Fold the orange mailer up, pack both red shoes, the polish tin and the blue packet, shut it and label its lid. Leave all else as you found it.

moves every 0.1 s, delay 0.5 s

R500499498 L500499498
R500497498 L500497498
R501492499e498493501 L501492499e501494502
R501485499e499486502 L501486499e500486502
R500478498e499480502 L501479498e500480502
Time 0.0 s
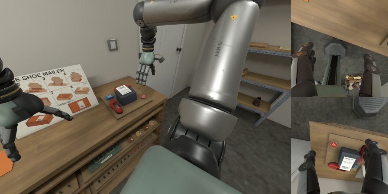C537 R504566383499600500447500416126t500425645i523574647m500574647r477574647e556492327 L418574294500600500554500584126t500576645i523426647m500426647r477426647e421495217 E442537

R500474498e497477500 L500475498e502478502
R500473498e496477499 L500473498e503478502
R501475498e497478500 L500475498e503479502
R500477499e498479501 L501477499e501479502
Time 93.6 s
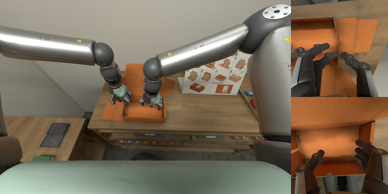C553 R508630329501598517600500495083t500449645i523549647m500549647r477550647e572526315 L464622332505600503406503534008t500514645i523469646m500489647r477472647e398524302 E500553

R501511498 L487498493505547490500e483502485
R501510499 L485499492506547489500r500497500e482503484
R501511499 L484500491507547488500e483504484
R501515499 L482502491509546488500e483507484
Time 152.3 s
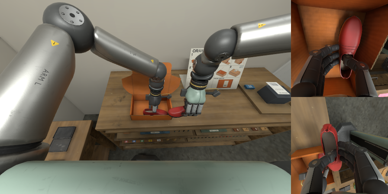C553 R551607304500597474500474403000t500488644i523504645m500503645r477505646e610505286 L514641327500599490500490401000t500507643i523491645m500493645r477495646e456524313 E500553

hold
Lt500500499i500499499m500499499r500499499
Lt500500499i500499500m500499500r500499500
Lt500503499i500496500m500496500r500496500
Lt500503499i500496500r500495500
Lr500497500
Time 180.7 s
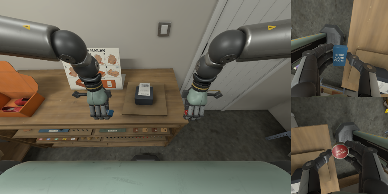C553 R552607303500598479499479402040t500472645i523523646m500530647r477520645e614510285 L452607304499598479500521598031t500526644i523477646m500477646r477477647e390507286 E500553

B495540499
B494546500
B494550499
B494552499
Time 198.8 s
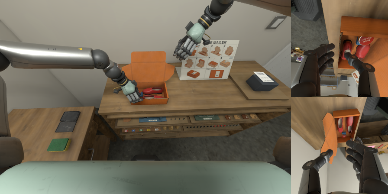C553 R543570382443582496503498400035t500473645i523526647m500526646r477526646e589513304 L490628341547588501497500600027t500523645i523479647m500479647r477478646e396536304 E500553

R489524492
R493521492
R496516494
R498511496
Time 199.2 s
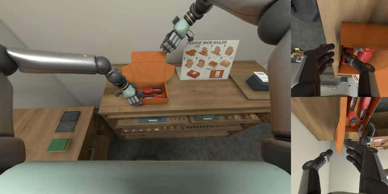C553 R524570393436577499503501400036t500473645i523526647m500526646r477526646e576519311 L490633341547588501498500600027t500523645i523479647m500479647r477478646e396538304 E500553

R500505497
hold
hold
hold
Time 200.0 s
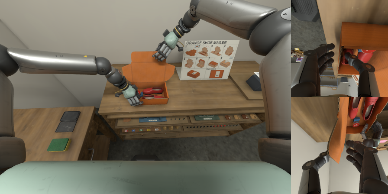C553 R518582391436577500502502400036t500472645i523526647m500526646r477526646e582525312 L490633341547588501498500600027t500523645i523479647m500479647r477478646e396538305 E500553

hold
R500500498
hold
Rt500501500i500497499m500499500r500499500 Lt500499500i500502500m500502500r500501500
Rt500505500i500494499m500495500r500496500 Lt500496500i500505500m500505500r500505500
hold
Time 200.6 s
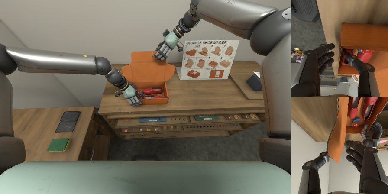C553 R518582391436577500502502400036t500472645i523526647m500526646r477526646e582525312 L490633341547588501498500600027t500523645i523479647m500479647r477478646e396537305 E500553

Ri500495500r500496500 Lt500496500i500505500m500505500r500505500
R500499498t500505500i500496500m500496500r500496500 Lt500496500i500505500m500505500r500505500
Ri500496500m500496500r500496500 Lt500496500i500505500m500505500r500505500
Rt500504500i500496500m500496500r500496500 Lt500496500i500506500m500505500r500505500
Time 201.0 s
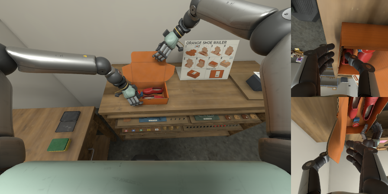C553 R518582391436577500502502400035t500473645i523525647m500526646r477525646e582525312 L490633341547588501498500600026t500523645i523479647m500479647r477478646e396537305 E500553

Rt500505500i500496500m500496500r500496500 Lt500496500i500506500m500505500r500505500
Ri500496500m500496500r500496500 Lt500496500i500506500m500505500r500505500
Rt500505500i500496500m500496500r500496500 Lt500496500i500506500m500505500r500505500
Rt500505500i500496500m500496500r500496500 Lt500496500i500505500m500505500r500505500
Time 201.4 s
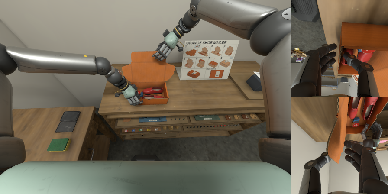C553 R518582391436577500502502400025t500478645i523519646m500520646r477521646e582525312 L490633341547588501498500600015t500518645i523485647m500485647r477484647e396537305 E500553

Rt500505500i500496500m500496500r500496500 Lt500496500i500501499m500505500r500505500
Rt500505500i500496500m500495500r500496500 L500500500t500496500i500500499r500504500
Rt500505500i500496500m500495500r500496500 Lt500496498i500505498m500503498r500502499
Rt500499500i500495500m500495500r500496500 Lt500488494i500510496m500508496r500506496
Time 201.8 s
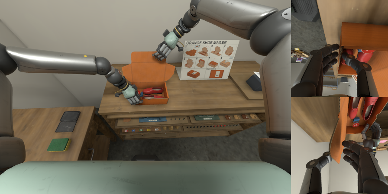C553 R518582391436577500502502400016t500482645i523515646m500516646r477516646e582525312 L490633341547588501498500600006t500514645i523492647m500491647r477490647e396537305 E500553

Rt500499500i500501500m500495500r500496500 Lt500480489i500515494m500512494r500511494
Rm500495500r500496500 Lt500478487m500513493r500512494
Rr500496500 Li500514494m500513494
Rt500505498i500497499m500498499r500499499
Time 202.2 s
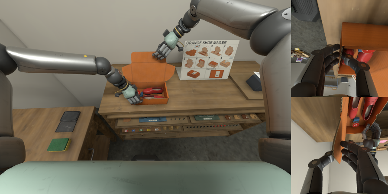C553 R518582391436577500502502400006t500487645i523511647m500511646r477512646e582525312 L490633341547588501498500600000t500511645i523493647m500494648r477493647e396537305 E500553

Rt500515494i500491497m500494497r500495498
Rt500523488i500487495m500490494r500491495
Rt500523487i500487494m500488493r500490495
R500499498500500500500t500522488i500486494m500486493
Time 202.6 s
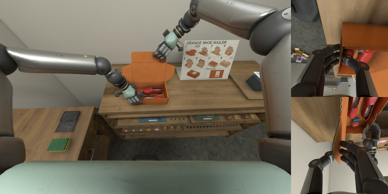C553 R518582391436577500502502400002t500486645i523511647m500506647r477507646e582525312 L490633341547588501498500600000t500510644i523495647m500495646r477495646e396537305 E500553

hold
hold
hold
hold
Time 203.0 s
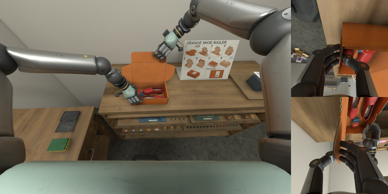C553 R518582391436577500502502400000t500490644i523509646m500506646r477503645e582525312 L490633341547588501498500600000t500510644i523495647m500495646r477495646e397537305 E500553

hold
R500500498502500500500
R500501496511500500500
R501501495522499501500
R502502494529499501500
R501503494532500501500
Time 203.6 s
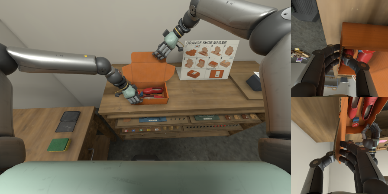C553 R518582391436577499502501400000t500490644i523508646m500506646r477503644e582525312 L490633341547588501498500600000t500510644i523495647m500495646r477495646e397537305 E500553

R500504494533500501500i500484493r500496498 L500499499
R500506494534499502500
R500507494533499502500i500482493r500498500
R501508495531500501500
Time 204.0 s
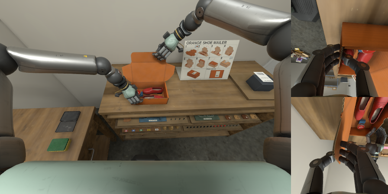C553 R518582390436574520503528404000t500490644i523510646m500506646r477501644e600529306 L490633341547588501498500600000t500510644i523495647m500495646r477495646e397537305 E500553

R500509495530499501500e519527486
R500511496530499501500e514529489
R500512498530499501500e509533492 Le502501501
R501514499530499501500e503536496 Le502501501
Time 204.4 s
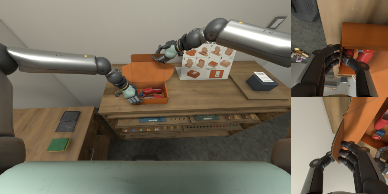C553 R518584388435556551502569428000t500489645i523511646m500505646r477500643e617539296 L490633341547588501498500600000t500510644i523495647m500495646r477495646e396537305 E500553

R501515500531500501500e497538501
R501516501531500501500
R501516502529500501500 Lt500478488r500509496
R501515503527500501500
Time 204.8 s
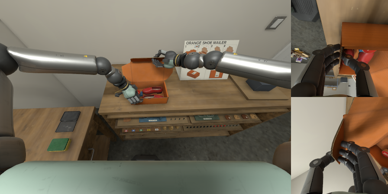C553 R518588387434529569501593463000t500489645i523511647m500505646r477500644e624551291 L490633341547588501497500600000t500510644i523495647m500495646r477495646e397537305 E500553

R501514503524500500500
R501512503521501500500
R501509503517501500500
R501506502512500500500
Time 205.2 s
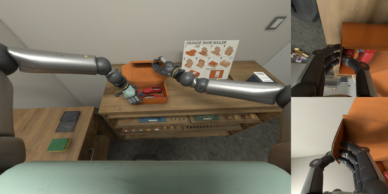C553 R518594388434497575500600503000t500489645i523510647m500505646r477500644e622567292 L490633341547588501497500600000t500510644i523495647m500495646r477495646e396537305 E500553

R501502500507500500500
hold
hold
hold
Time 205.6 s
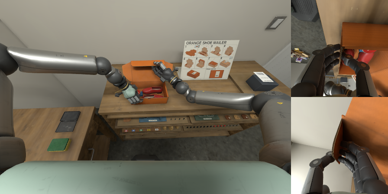C553 R518599389434476571499595532000t500489645i523509646m500505646r477501644e614579295 L490633341547588501497500600000t500510644i523495647m500495646r477495646e397537305 E500553

R500499500
hold
hold
R500493496491500499500t500512494i500491496m500493497r500499499 Lt500488495i500507497m500506497r500505498
